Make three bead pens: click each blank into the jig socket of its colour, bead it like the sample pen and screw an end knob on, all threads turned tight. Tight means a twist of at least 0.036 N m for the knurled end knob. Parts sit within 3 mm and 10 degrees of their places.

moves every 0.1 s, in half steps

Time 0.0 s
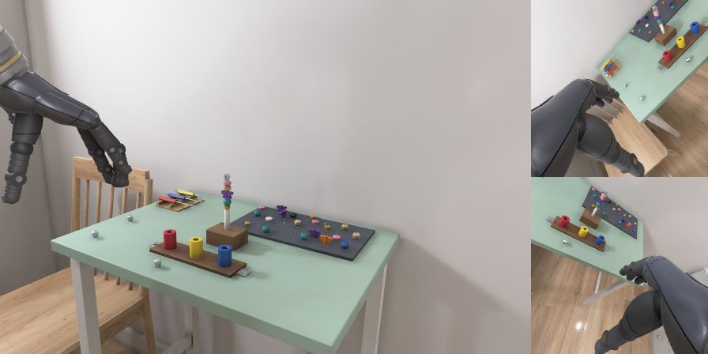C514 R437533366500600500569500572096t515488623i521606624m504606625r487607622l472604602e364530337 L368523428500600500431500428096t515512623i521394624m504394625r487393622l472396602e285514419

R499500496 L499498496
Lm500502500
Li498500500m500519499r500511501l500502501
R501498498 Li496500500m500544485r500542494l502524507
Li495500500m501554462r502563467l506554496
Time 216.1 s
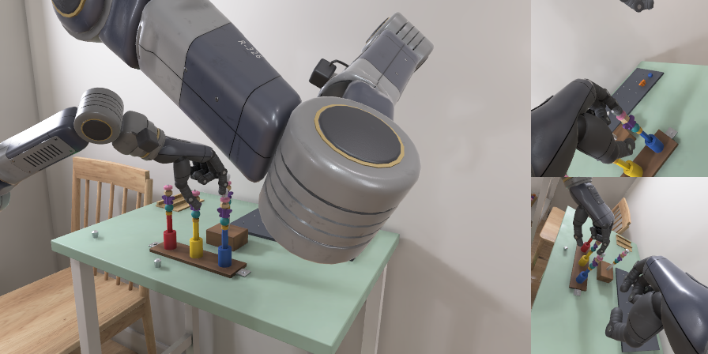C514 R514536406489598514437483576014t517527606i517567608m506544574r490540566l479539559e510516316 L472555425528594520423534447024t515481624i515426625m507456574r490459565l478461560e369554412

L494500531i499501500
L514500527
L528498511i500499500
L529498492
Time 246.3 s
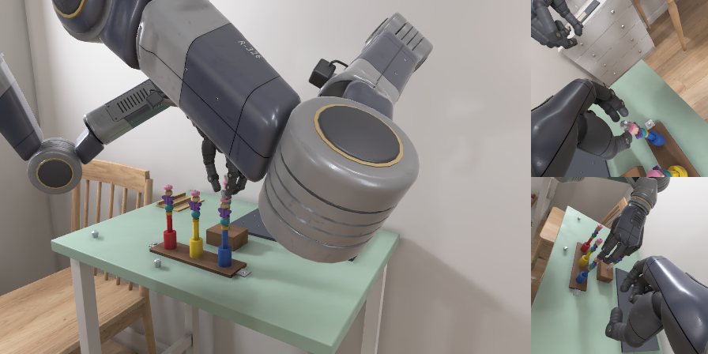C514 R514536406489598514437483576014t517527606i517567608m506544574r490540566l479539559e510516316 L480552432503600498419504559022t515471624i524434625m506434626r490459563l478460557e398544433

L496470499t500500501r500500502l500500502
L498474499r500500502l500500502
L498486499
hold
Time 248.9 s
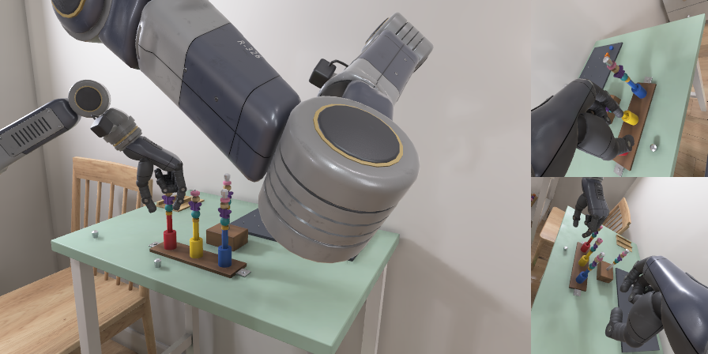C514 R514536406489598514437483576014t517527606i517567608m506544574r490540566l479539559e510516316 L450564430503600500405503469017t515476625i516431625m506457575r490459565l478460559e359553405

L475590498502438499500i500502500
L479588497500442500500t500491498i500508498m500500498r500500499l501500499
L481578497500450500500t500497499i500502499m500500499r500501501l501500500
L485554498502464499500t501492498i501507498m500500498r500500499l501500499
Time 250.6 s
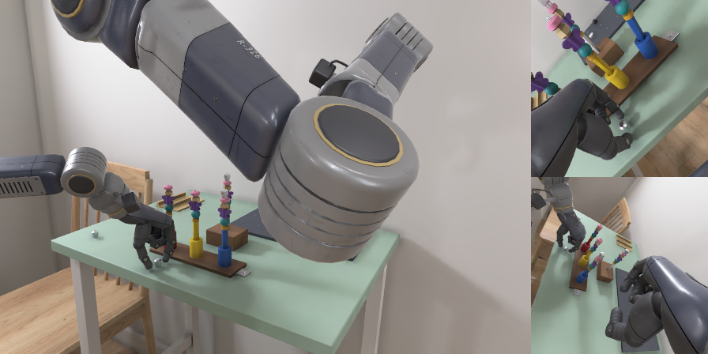C514 R514536406489598514437483576014t517527606i517567608m506544574r490540566l479539559e510516316 L445592431503600502431504428012t515472624i515434626m507457574r490460566l479460560e348550398

hold
Lt500495500i500506500
Lt500496500i500506500
Lt500496500i501506500
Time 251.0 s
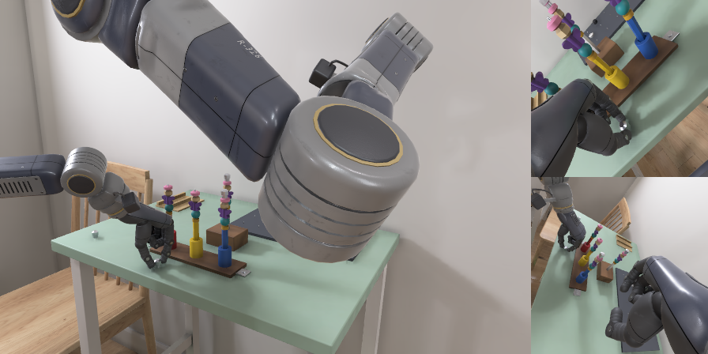C514 R514536406489598514437483576014t517527606i517567608m506544574r490540566l479539559e510516316 L445592431503600502431504428004t515467624i515440626m507457574r490460566l479460560e348550398

Lt500499500i500503499
Lt501495498i501507497m500500499r500500499l500500499
Lt501490497i502510496m500500497r500500497l500500497
L498490501t502488496i502510496
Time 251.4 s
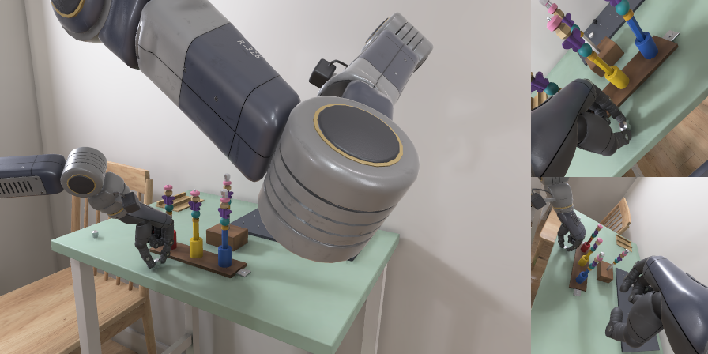C514 R514536406489598514437483576014t517527606i517567608m506544574r490540566l479539559e510516316 L445592431502600502431503428003t515467624i516442625m507457572r490460564l479460558e348550398

L498470501i502510496m500500497r500500497l501500497
L502448501500494500500m500500497r500500497
L505434503498484501500t501489497i501511497m500500497r500500497l501499498
L512418507500474500500m500500497r500500497l500500498
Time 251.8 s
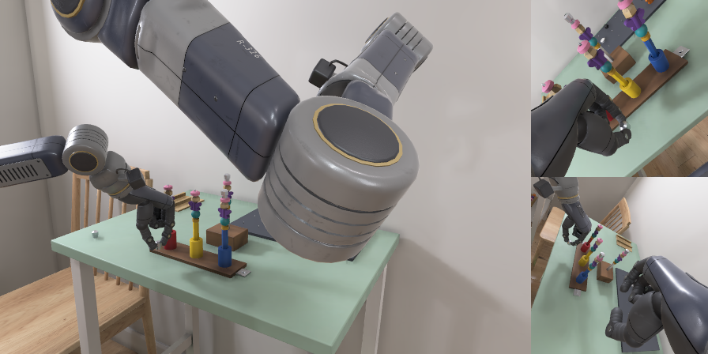C514 R514536406489598514437483576014t517527606i517567608m506544574r490540566l479539559e510516316 L446580432502600502437503423002t515466624i516442625m507456568r490460561l479460555e352552401

L517402508500468500500
L517390510500464500500m500500497r500499497l500500498
L520388511501462502500
L517408510499466502500i502511496m500500497l500499498
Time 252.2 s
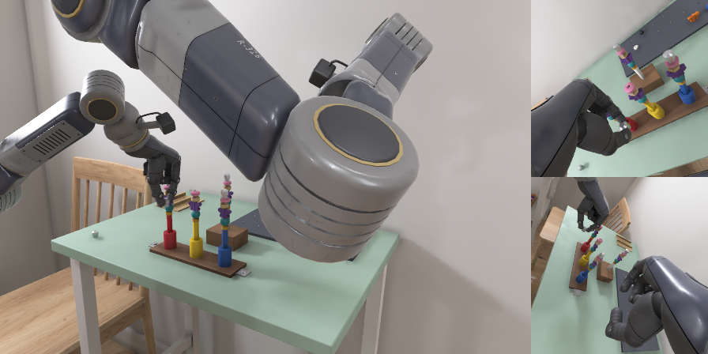C514 R514536406489598513437483576014t517527606i517567608m506544574r490540566l479539559e510516316 L451557434502600503459504409002t515466624i516442626m507456565r490459558l479460553e373553416

L512440505498476501500m500499498r499499498e582486530
L510462506500484500500e552492486
L509470504502486499500e542494456
L507474504500486500500m500499499r500498499l500499499e538494442
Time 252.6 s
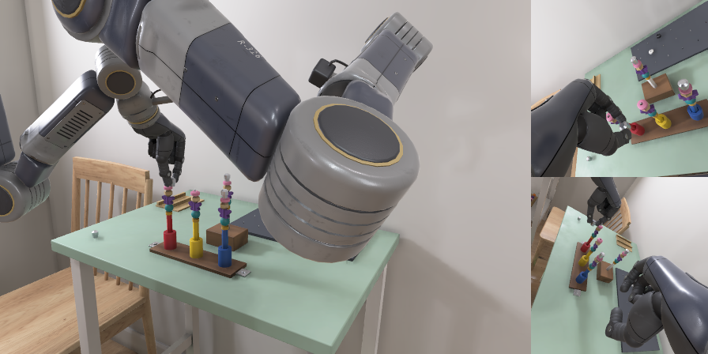C514 R514536406489598513437483576014t517527606i517567608m506544574r490540566l479539559e510516316 L454549436501600503472504404003t515466624i516442626m507455563r490458556l478459551e387551415

L507476504500486500500e538490442
L512476505500486500500e538486450
L524484512501488502500e542484470
L534494520500490500500
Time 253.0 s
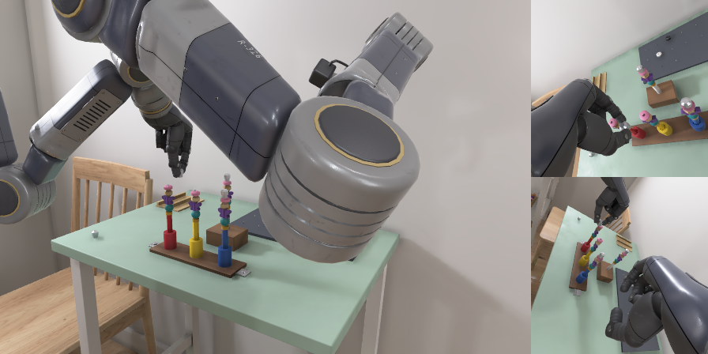C514 R514536406489598514437483576014t517527606i517567608m506544574r490540566l479539559e510516316 L458545438500600503481503402003t515466624i516442626m507454563r490457556l478458551e396549405

L537512521
L530524519
L515518510
hold
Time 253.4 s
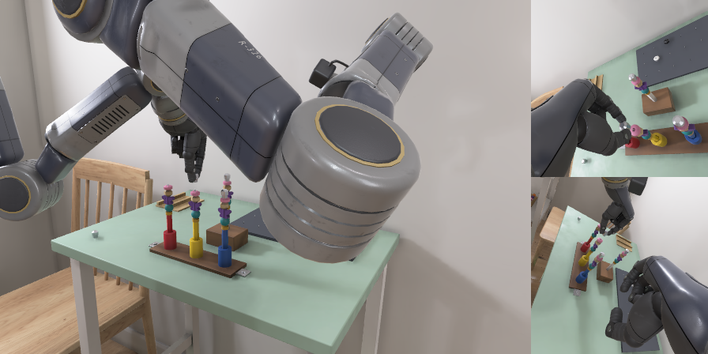C514 R514536406489598513437483576014t517527606i517567608m506544574r490540566l479539559e510516316 L464549441500600503482503402003t515466624i516442626m507454563r490457556l478458551e399547406

hold
hold
L498512499
L496524501
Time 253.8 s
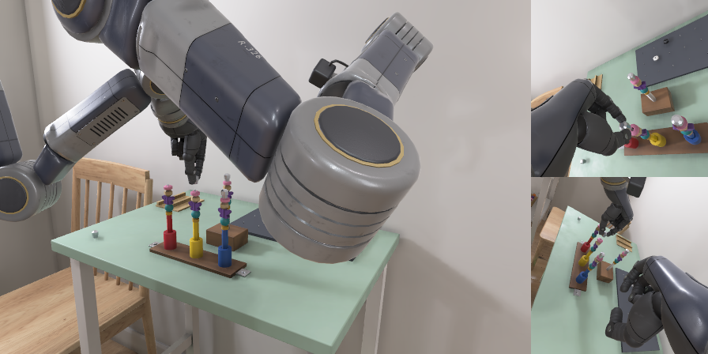C514 R514536406489598514437483576014t517527606i517567608m506544574r490540566l479539559e510516316 L464550441501600503482503402003t515466624i516442626m507454563r490457556l478458551e398548406

L496524501
L498516499500506500500
L498506499500538500500
L496502499500574500500
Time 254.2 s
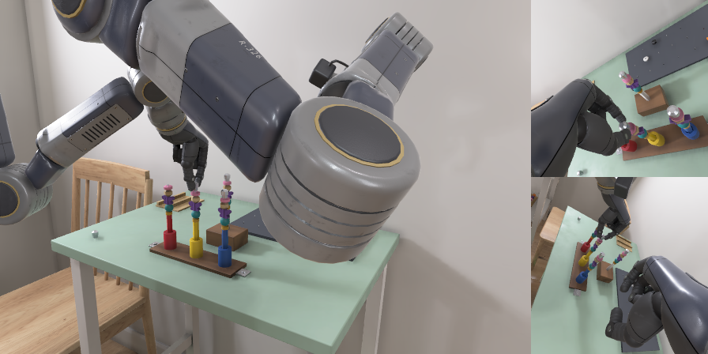C514 R514536406489598514437483576014t517527606i517567608m506544574r490540566l479539559e510516316 L464553441501600503464503407003t515466624i516442626m507454563r490457556l478458551e393550407

L496502499500590500500
L496502499500594500500
L498502501499594498500
L498502499499594498500
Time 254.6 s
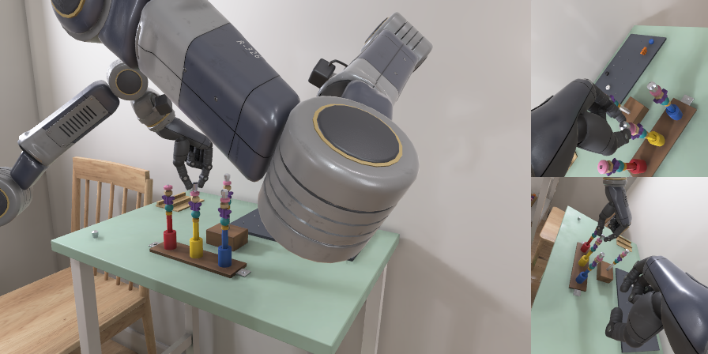C514 R514536406489598514437483576014t517527606i517567608m506544574r490540566l479539559e510516316 L464553441502600501413503451003t515466624i516442626m507454563r490457556l478458551e384552410

L496502499500594500500
L498500499500588500500
L498494501499556498500
L496490499t503489496
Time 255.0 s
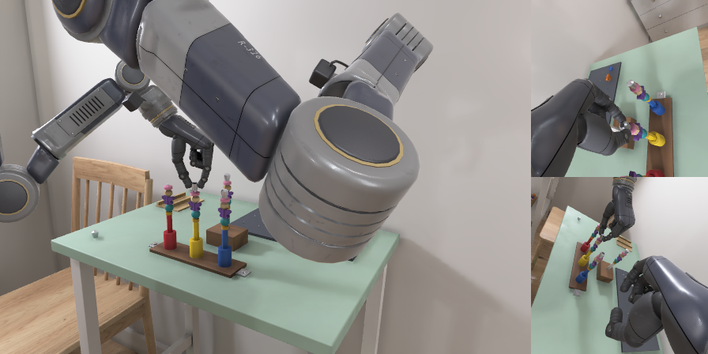C514 R514536406489598513437483576014t517527606i517567608m506544574r490540566l479539559e510516316 L464553441503600500400503500003t515466624i516442626m507454563r490457556l478458551e387552413

hold
hold
L498498499t501491497i501508497
L498502499501496498500t500497499i500503499
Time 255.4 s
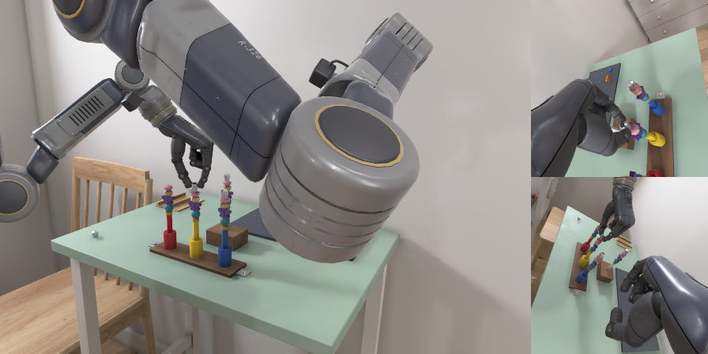C514 R514536406489598514437483576014t517527606i517567608m506544574r490540566l479539559e510516316 L464553441504600500400504500003t515466624i516442626m507454563r490457556l478458551e386552413

L495502497503478489500t500501500i500499500
L493502498507458480500t500502500i500498500
L491502496508448475500t501503500i500497500
L491502496509446473500t501504500i500496500
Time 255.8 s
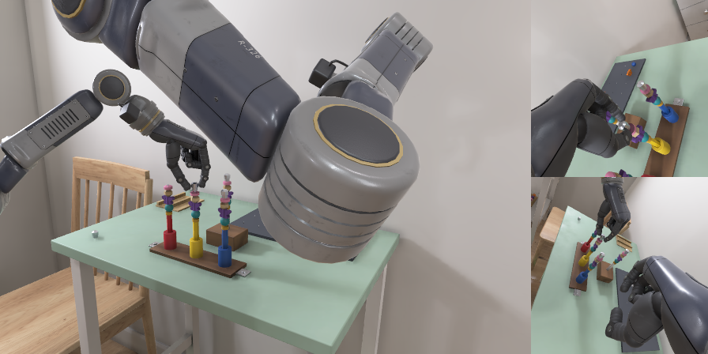C514 R514536406489598514437483576014t517527606i517567608m506544574r490540566l479539559e510516316 L464553441517598508407519469008t516469624i516439626m507454563r490457556l478458551e374554410

L493502498509446473500t500512501i499488500m500502504r500502504l500502504
L495502495507450473500i499488500m500503505l500501503
L490504492506470482500m500501505r500502507l501502506
L485510490t500503500m499500506r500501504l501500503
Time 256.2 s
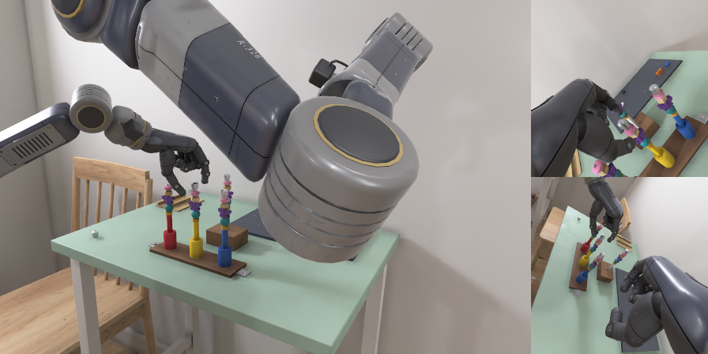C514 R514536406489598514437483576014t517527606i517567608m506544574r490540566l479539559e510516316 L462554440528594519423534447023t515480625i515426626m507457568r490459562l478460556e360553409

L488508493m499500506r500500504l500500503
Lm500500505r500500502l500500502
Lr500500502
Lr500500502
Ll501500501
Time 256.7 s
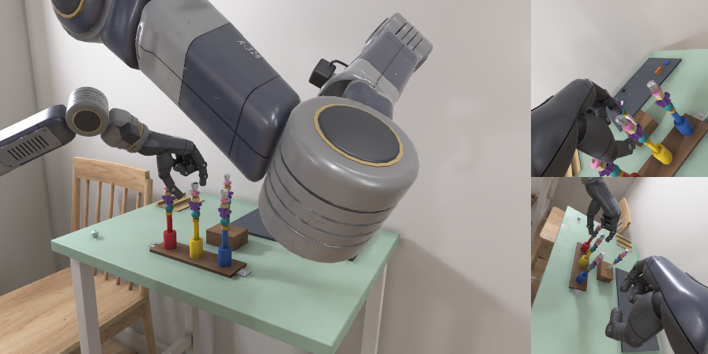C514 R514536406489598514437483576014t517527606i517567608m506544574r490540566l479539559e510516316 L462555439528594519423534447024t515481625i515426626m507457574r490459565l478460558e358553409

L493500496r500501501
L489500490
L490500480
L492500471
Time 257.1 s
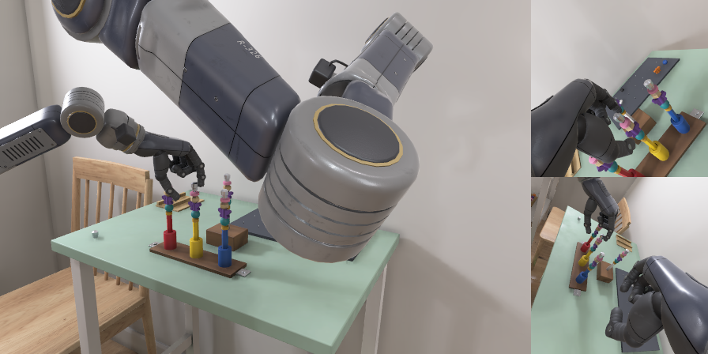C514 R514536406489598513437483576014t517527606i517567608m506544574r490540566l479539559e510516316 L461555437528594519423534446026t515481625i514423626m507457574r490460566l479460559e357553409

L483498474
L469498485i501504499
L467500507
L473500524i500503499
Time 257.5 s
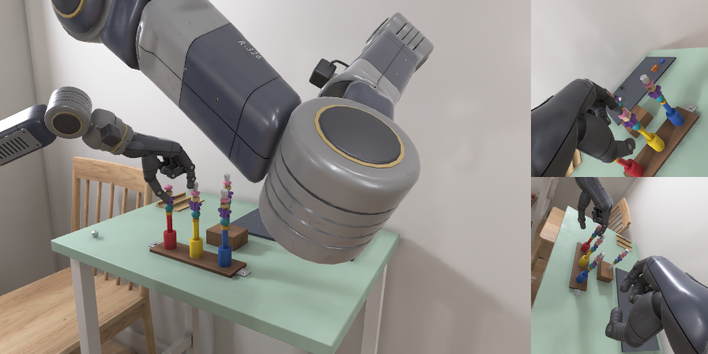C514 R514536406489598514437482576014t517527606i517567608m506544574r490540566l479539559e510516316 L455555435528594519423534447024t515481625i516427625m507457574r490460566l479460559e351552409

L492500533i499501500
L514498527
L526498512i500499501
L529500492i500498501
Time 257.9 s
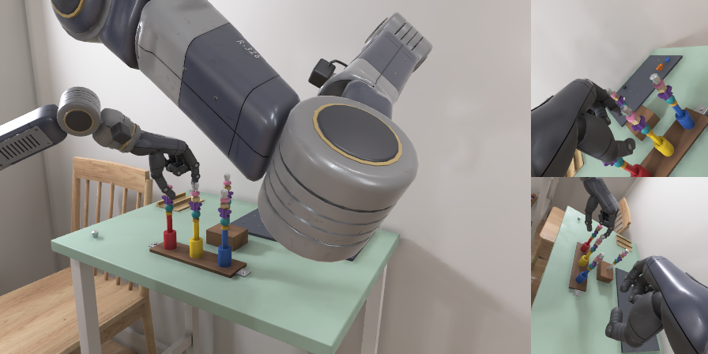C514 R514536407489598513437483576014t517527606i517567608m506544574r490540566l479539559e510516316 L459555440528594519423534446024t515481625i515427625m507457574r490460566l479460559e354553409

L518498474i500498500
L501498467
L481498474
L467500486
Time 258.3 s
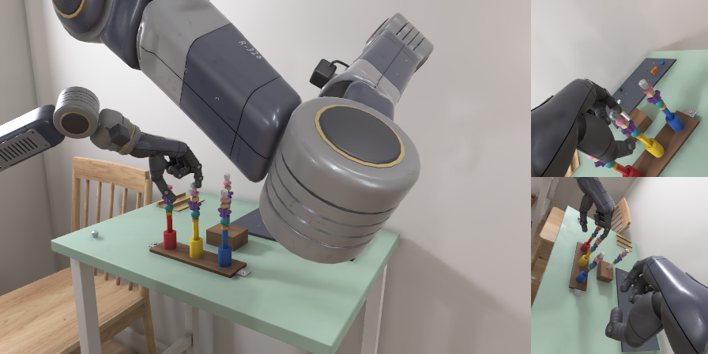C514 R514536406489598514437483576014t517527606i517567608m506544574r490540566l479539559e510516316 L459555434528594519422534447026t515481625i515424625m507457574r490460566l479460559e355553409

L467500507i500503500
L475500523
L494500533i499501500
L512498528
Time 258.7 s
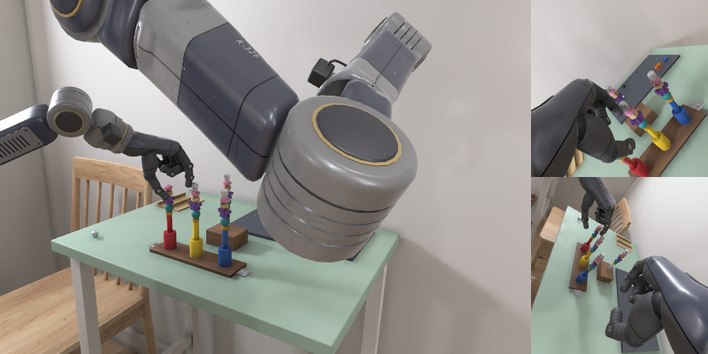C514 R513536406489598514437483576014t517527606i517567608m506544574r490540566l479539559e510516316 L456555439528594519423534447023t515481625i515428625m507457574r490460566l479460559e351552409

L526498512i500498500
L529500492i500498500
L518498474i500498500
L501498467
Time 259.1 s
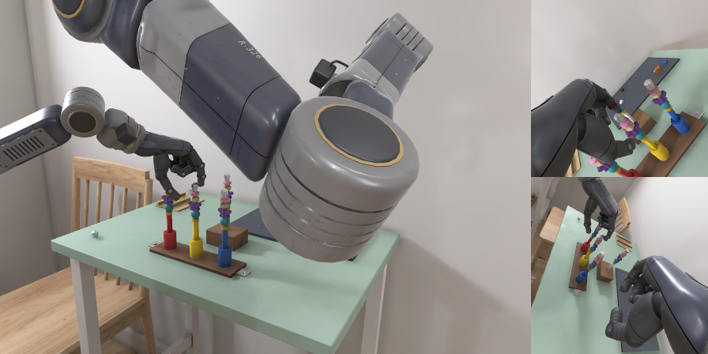C514 R514536406489598513437483576014t517527606i517567608m506544574r490540566l479539559e510516316 L461555437528594519423534446026t515481625i514423625m507457574r490460566l479460559e357553409

L482500472
L467500486
L467500507i500504500e469494506
L476500525
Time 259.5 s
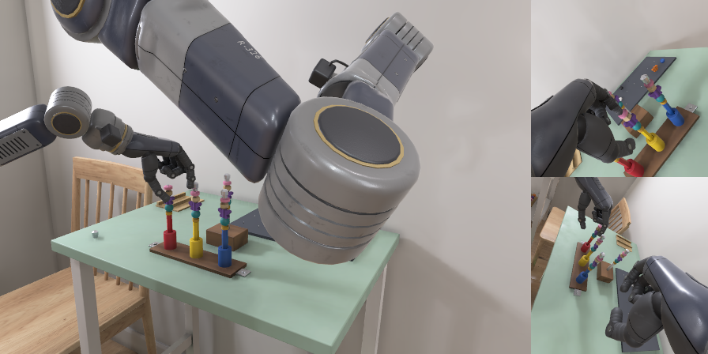C514 R514536406489598514437482576014t517527606i517567608m506544574r490540566l479539559e510516316 L456555434528594519422534447024t515481625i516426625m507457574r490460566l479460559e351552410

L494500531
L512498528
L526498512i500499500
L529500492i500498500
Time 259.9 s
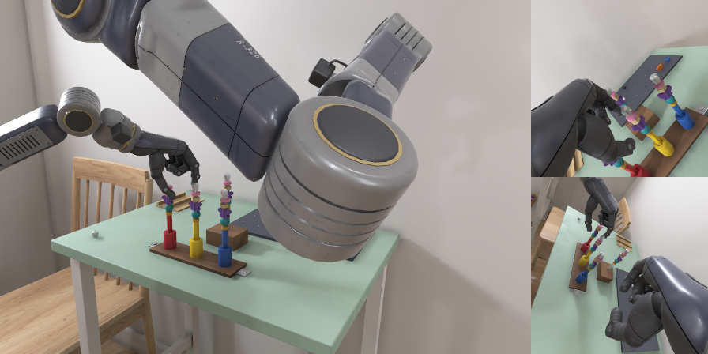C514 R514536407489598513437483576014t517527606i517567608m506544574r490540566l479539559e510516316 L459555440528594519423534446024t515481625i515427625m507457574r490460566l479460559e354553409

L518498474i500498500
L501498467
L482498472
L469500484
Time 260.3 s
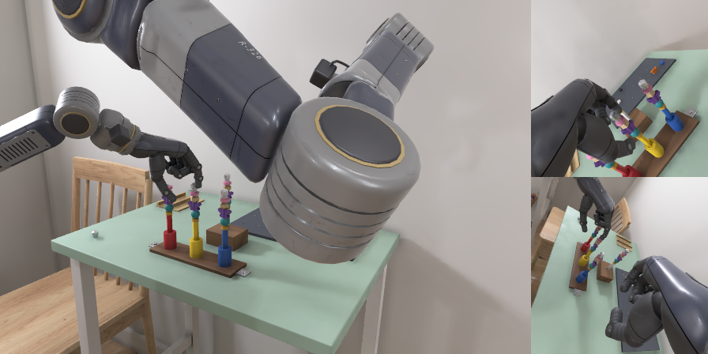C514 R514536406489598514437483576014t517527606i517567608m506544574r490540566l479539559e510516316 L459555434528594519422534447026t515481625i515424626m507457574r490460566l479460559e355553410

L467500507i500504500
L474500526
L492500533
L514498527
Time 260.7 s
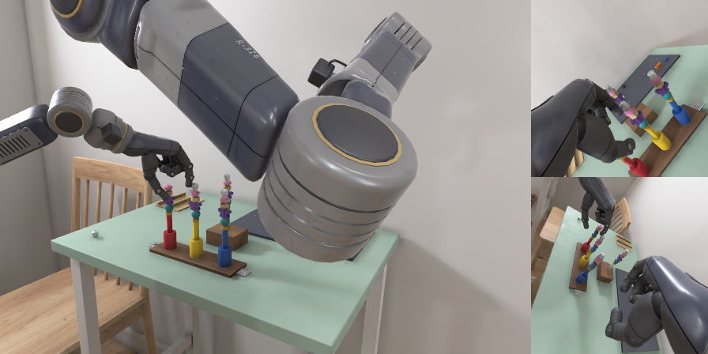C514 R513536406489598514437483576014t517527606i517567608m506544574r490540566l479539559e510516316 L455555438528594519423534447024t515481625i515427626m507457574r490460566l479460559e351552410

L525498510i500499500
L529500492i500498500
L518498474
L501498467
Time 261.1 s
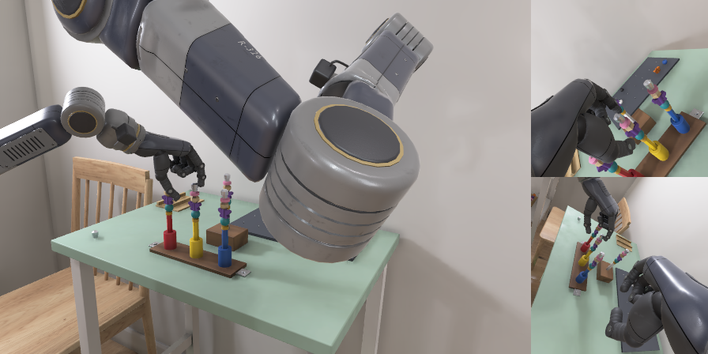C514 R514536406489598513437483576014t517527606i517567608m506544574r490540566l479539559e510516316 L461555437528594519423534446026t515481625i515423626m507457574r490460566l479460559e357553409

L482498472
L469500485
L467500507i500503499
L475500523
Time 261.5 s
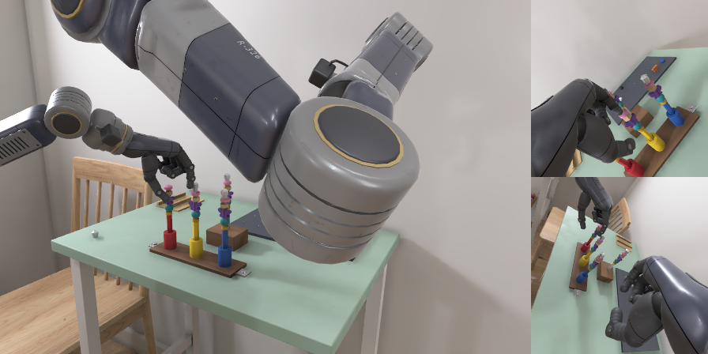C514 R514536406489598514437483576014t517527606i517567608m506544574r490540566l479539559e510516316 L455555435528594519423534447024t515481625i515427625m507457574r490460566l479460559e351552410

L494500531
L514498527
L526498512
L529500492i500498501
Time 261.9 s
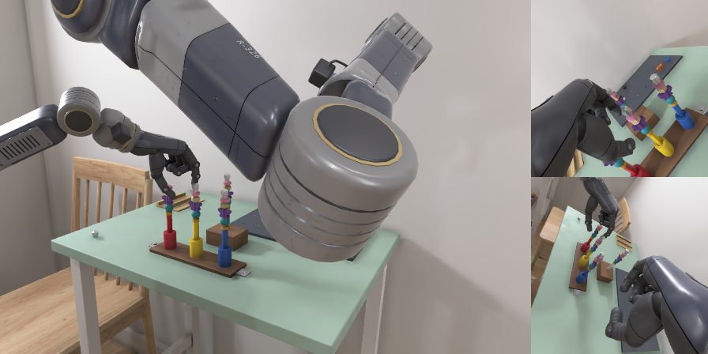C514 R514536406489598513437483576014t517527606i517567608m506544574r490540566l479539559e510516316 L458555440528594519423534446024t515481625i515428625m507457574r490460566l479460559e354553409

L518498474i500498501
L501498465
L482498472
L469500485
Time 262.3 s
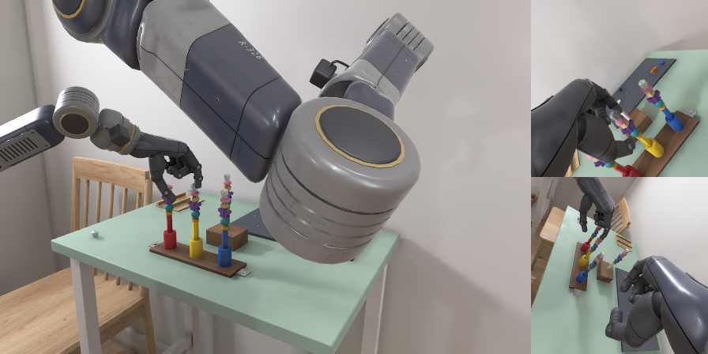C514 R514536406489598514437483576014t517527606i517567608m506544574r490540566l479539559e510516316 L459555434528594519423534447026t515481625i515423626m507457574r490460566l479460559e355553410

L469500506i500503500
L476500525i500503500
L492500533
L512498528
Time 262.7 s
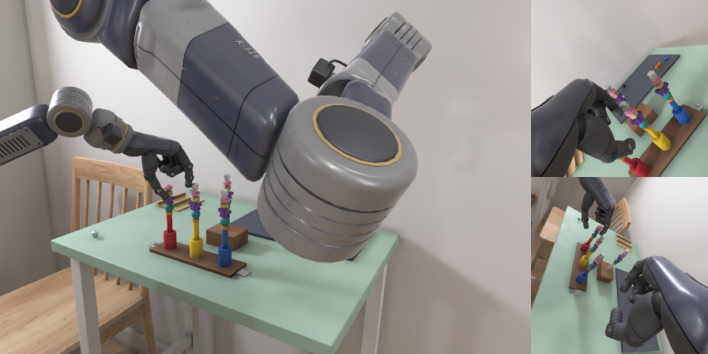C514 R513536406489598514437483576014t517527606i517567608m506544574r490540566l479539559e510516316 L456555439528594519423534446023t515481625i515428626m507457574r490460566l479460559e351552409

L525498510i500498500
L529500492
L520498474i500497500
L505498464i500499500
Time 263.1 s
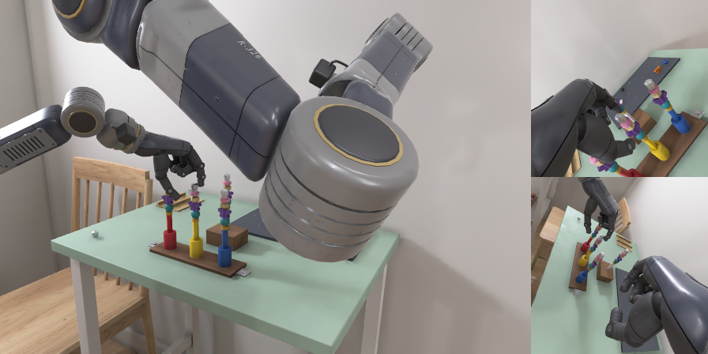C514 R514536407489598513437483576014t517527606i517567608m506544574r490540566l479539559e510516316 L461555437528594519423534446026t515481625i515423626m507457574r490460566l479460559e357553409

L483498469
L467500486
L467500507i500502499
L473500522i500502499
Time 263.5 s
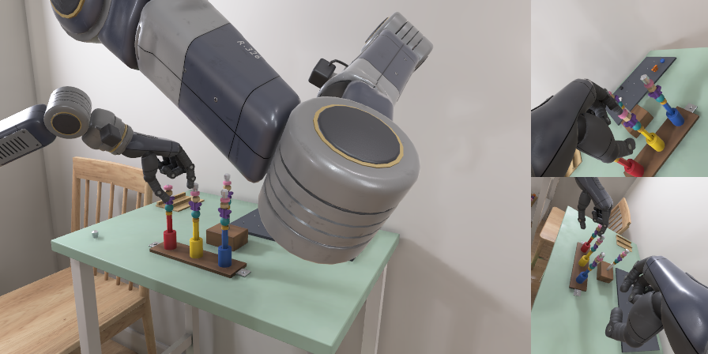C514 R514536406489598514437483576014t517527606i517567608m506544574r490540566l479539559e510516316 L455555435528594519423534447024t515481625i515426625m507457574r490460566l479460559e351552410

L480500520
L486498508
Li500500501
L495500497
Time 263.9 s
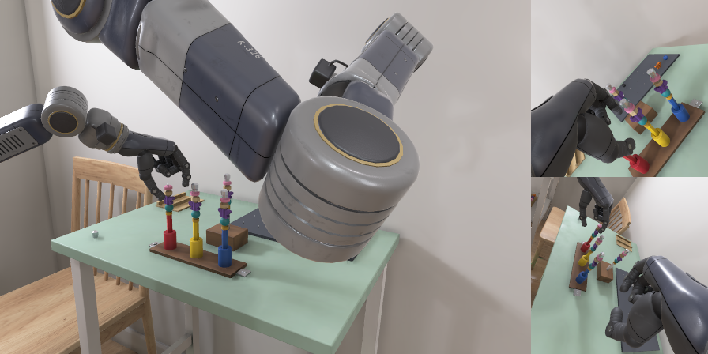C514 R514536406489598514437483576014t517527606i517567608m506544574r490540566l479539559e510516316 L453555437528594519423534446025t515481625i515426625m507457574r490460566l479460559e348551409

hold
hold
L502500499
L509502502
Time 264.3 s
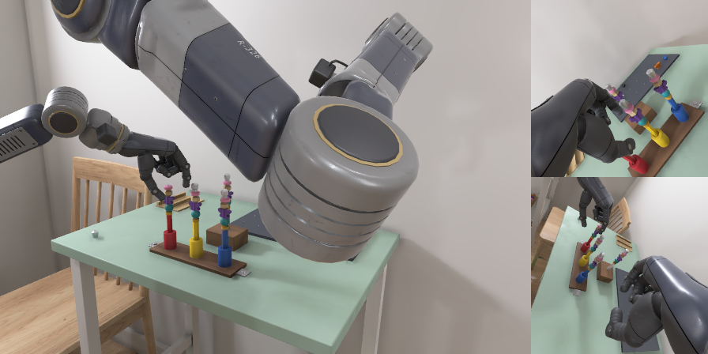C514 R514536406489598513437483576014t517527606i517567608m506544574r490540566l479539559e510516316 L454555437528594519423534447024t515481625i515426626m507457574r490460566l479460559e349551409

L513502511
L518500520
L525498510i500498500
L529500492i500496500
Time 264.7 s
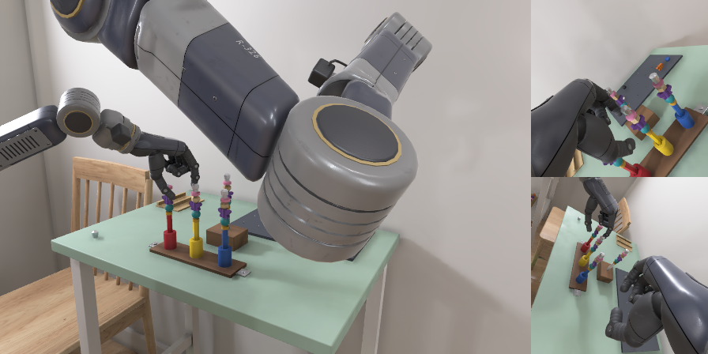C514 R514536406489598513437483576014t517527606i517567608m506544574r490540566l479539559e510516316 L459555440528594519423534446024t515481625i515426625m507457574r490460566l479460559e354553409

L519498476
L503498466
L482498472
L467500484i500502500
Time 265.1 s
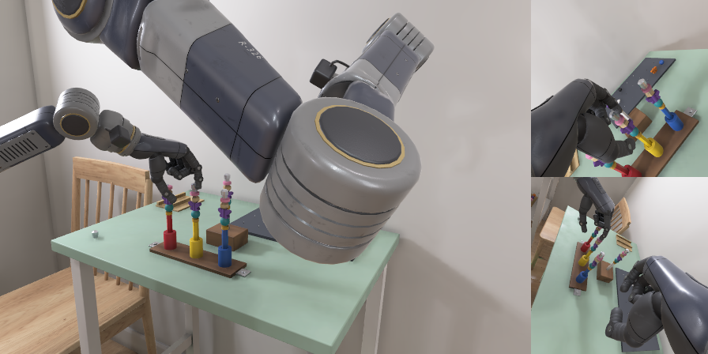C514 R514536406489598514437483576014t517527606i517567608m506544574r490540566l479539559e510516316 L460555434528594519423534447026t515481625i515423626m507457574r490460566l479460559e355553410

L467500507i500502500
L476500525i499502500e480494503
L494500533i499501500
L514498527
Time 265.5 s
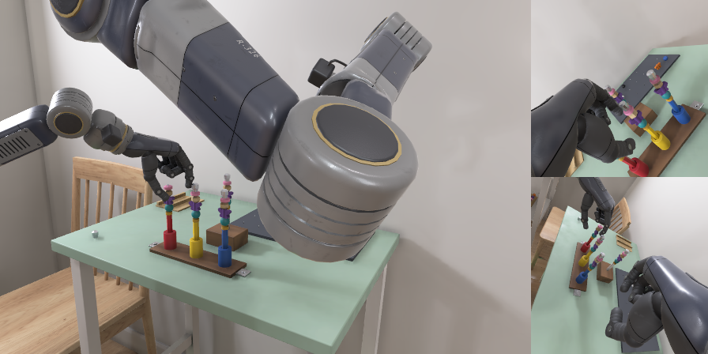C514 R513536406489598514437483576014t517527606i517567608m506544574r490540566l479539559e510516316 L455555438528594519423534447024t515481625i515428625m507457574r490460566l479460559e350552410

L526498512
L529500492i500498500
L518498474i500498500
L503498464
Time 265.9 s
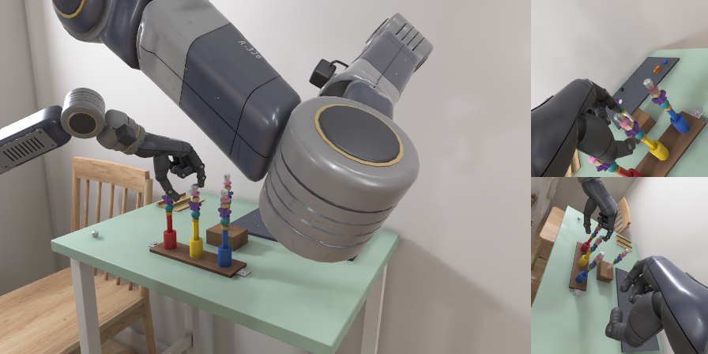C514 R514536406489598513437483576014t517527606i517567608m506544574r490540566l479539559e510516316 L461555437528594519423534446026t515481625i514423626m507457574r490460566l479460559e356553410

L482498472
L467500486
L467500507i500503499
L475500523
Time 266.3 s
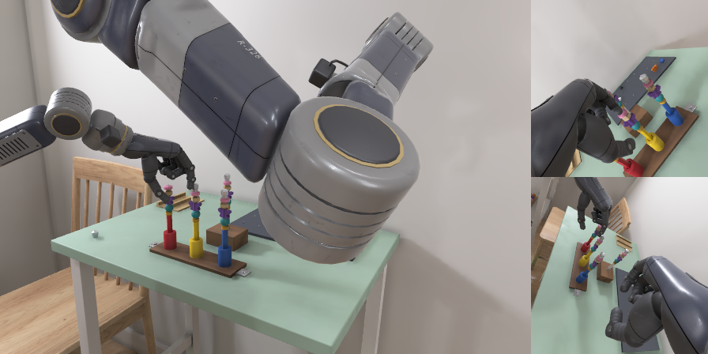C514 R514536406489598514437483576014t517527606i517567608m506544574r490540566l479539559e510516316 L455555435528594519423534447024t515481625i515427625m507457574r490460566l479460559e351552411

L494500533
L514500527
L525500510i500499501
L529498492i500498501
